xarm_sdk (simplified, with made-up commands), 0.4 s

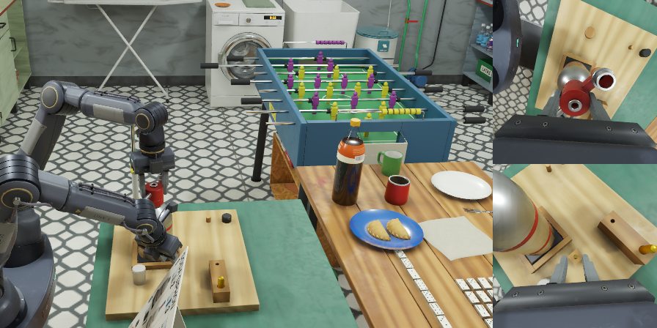R 514 -85 97, 29 39 -87, 81 -59 0, 28. L 477 35 243, 0 0 -100, 96 26 0, 51. Base. Camera 499 -1351 1041, 15 88 -46, 99 -14 5
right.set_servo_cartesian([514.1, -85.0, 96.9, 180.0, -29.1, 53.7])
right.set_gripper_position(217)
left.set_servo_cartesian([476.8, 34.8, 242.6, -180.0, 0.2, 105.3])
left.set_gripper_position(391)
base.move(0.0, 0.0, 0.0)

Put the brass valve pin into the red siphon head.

right.set_servo_cartesian([514.2, -85.3, 96.9, 180.0, -29.1, 53.7])
left.set_servo_cartesian([477.2, 34.6, 242.2, -179.9, 0.2, 59.3])
left.set_gripper_position(315)
